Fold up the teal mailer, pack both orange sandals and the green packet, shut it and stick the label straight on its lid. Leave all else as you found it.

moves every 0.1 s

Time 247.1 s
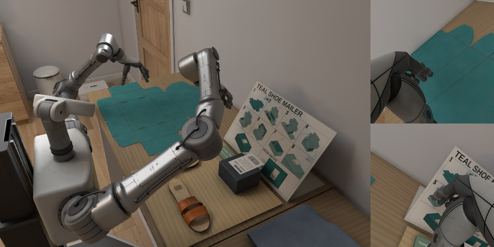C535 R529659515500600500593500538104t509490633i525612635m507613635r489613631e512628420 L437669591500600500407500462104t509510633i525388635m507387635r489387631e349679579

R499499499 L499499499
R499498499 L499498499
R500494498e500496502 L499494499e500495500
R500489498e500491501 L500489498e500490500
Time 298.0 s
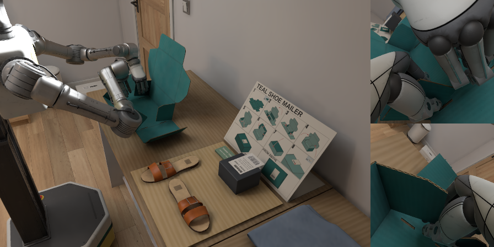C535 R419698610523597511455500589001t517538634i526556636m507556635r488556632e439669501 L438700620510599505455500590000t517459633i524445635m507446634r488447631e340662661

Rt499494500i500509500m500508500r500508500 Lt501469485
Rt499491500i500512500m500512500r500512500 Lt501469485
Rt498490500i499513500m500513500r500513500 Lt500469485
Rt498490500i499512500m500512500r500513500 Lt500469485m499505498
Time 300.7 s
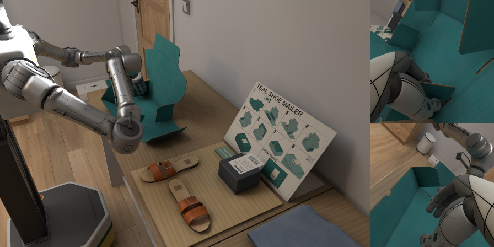C535 R434672560509599506452499588038t514524634i525578636m507578635r488579632e449651453 L436701619525596513454500589000t517459633i524445635m506445635r488446632e332667660

R521509455498500502500 L495506498507499486500t497470485
R517509464 L495506499507499486500t497470485i496519490m500506497r500506497
R512507475 L495505499506499488500t497470486i495518491r500507497
R507505487 L496503499504499492500t497470486
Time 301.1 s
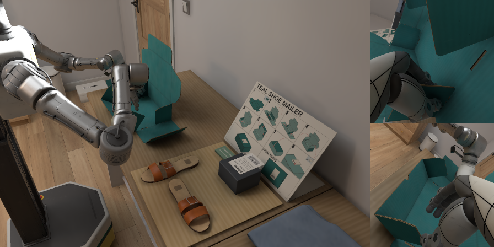C535 R442675542506600504451499587038t514524634i525578636m507578635r488579632e444647436 L435702619544587524452500588000t517459633i525446635m506445635r488445632e322674657

Lt497470486
L499501500t497470486i495516492
R499499500 Lt497470486r500508496
Lt497470486i495517492
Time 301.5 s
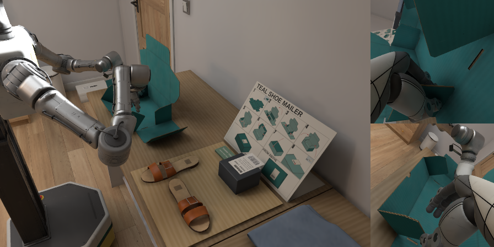C535 R443676541506600504451500587038t514524634i525578636m507578635r488579632e444647435 L435703619546585525452500587000t517459633i524446635m506445635r489446632e321675657

Lt496470486i496519490
Lt496470486
R498500501 Lt496470486i495518491
Lt496470486
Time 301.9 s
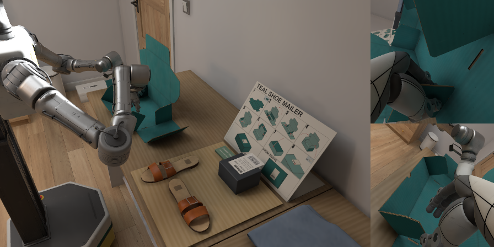C535 R443676541506600504452500587038t514524634i525578636m507578635r488579632e444647435 L435703619546585525451500587000t517459633i526446635m506445635r488446632e321675657

Lt496470486i495517492
Lt496470486i494515493
Lt496470486i494516492
Lt496470486i495519491
